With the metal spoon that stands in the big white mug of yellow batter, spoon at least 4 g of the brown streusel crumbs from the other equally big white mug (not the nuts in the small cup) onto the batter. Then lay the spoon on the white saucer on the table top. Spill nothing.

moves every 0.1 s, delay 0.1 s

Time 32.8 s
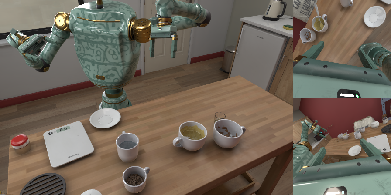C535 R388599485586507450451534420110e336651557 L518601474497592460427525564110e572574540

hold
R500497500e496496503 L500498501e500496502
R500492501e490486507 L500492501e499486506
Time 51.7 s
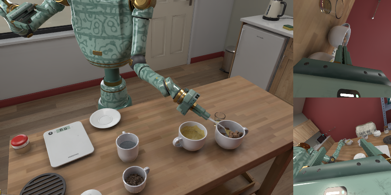C535 R388563485587507450451534419110e321600569 L567648428580536451531407482003e489627517

L494502504492501485500
L493501505492500487500
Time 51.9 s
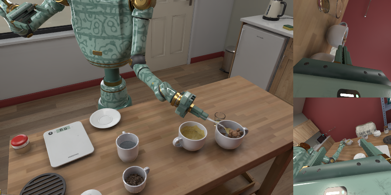C535 R387563485587507450451534419110e321600569 L566649429583524449520403487003e488628520

L492497505494500491500
L491493506496500494500
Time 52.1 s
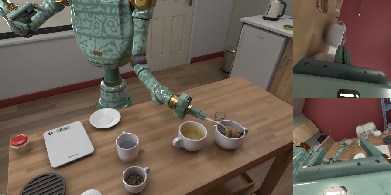C535 R388563485587507450451534419110e321600569 L564650430584514448512401493003e490629523

L492488505498500496500
L494484505
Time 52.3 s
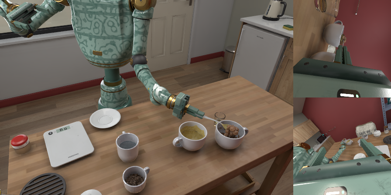C535 R388563485587507450451534419110e321600569 L562648431584510447508400495003e490630525

L495483504
L496483504e496500505
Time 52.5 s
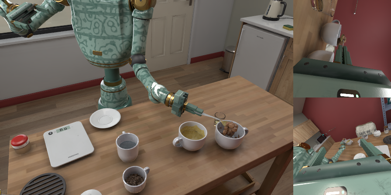C535 R388563485587507450451534419110e321600569 L561644432585509447507400495003e488630527

L496484503e501501505
L498487502500500501500e503501504
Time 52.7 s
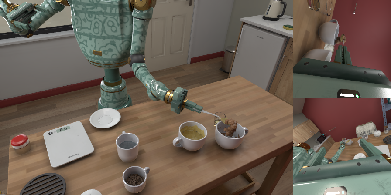C535 R387563485587507450451534419110e321600569 L560641432585509447507400495003e487630528

L499493501
hold
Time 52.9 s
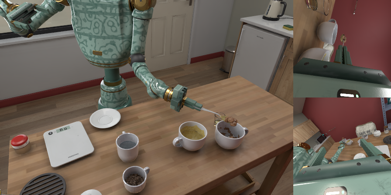C535 R388563485587507450451534419110e321600569 L559639433584510447509401495003e487630529

hold
hold
